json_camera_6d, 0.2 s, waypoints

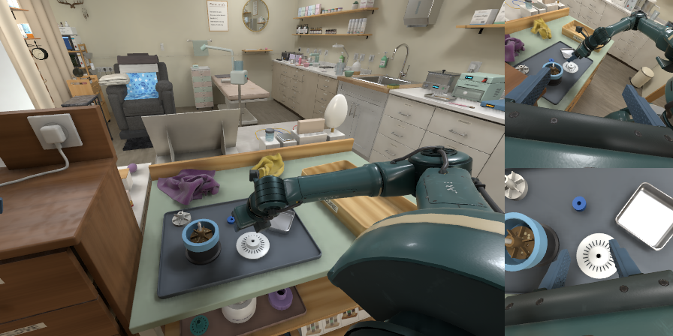R -11 156 625, -23 49 84, 89 -23 38, 60. L -300 68 241, 76 2 64, 61 32 -73, 110. Base. Camera 1355, 0 -86 -51
{"right": {"position": [-0.011, 0.156, 0.625], "rotation": [-0.384, -0.838, 0.386, 0.895, -0.235, 0.380], "gripper": 0.060}, "left": {"position": [-0.300, 0.068, 0.241], "rotation": [0.216, -0.948, -0.232, 0.608, 0.317, -0.728], "gripper": 0.110}, "base": [0.000, 0.000, 0.000]}

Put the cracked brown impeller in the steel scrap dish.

{"right": {"position": [-0.048, 0.125, 0.604], "rotation": [-0.443, -0.825, 0.351, 0.857, -0.274, 0.437], "gripper": 0.050}, "left": {"position": [-0.300, 0.068, 0.241], "rotation": [0.216, -0.948, -0.232, 0.608, 0.316, -0.729], "gripper": 0.110}, "base": [0.000, 0.000, 0.000]}
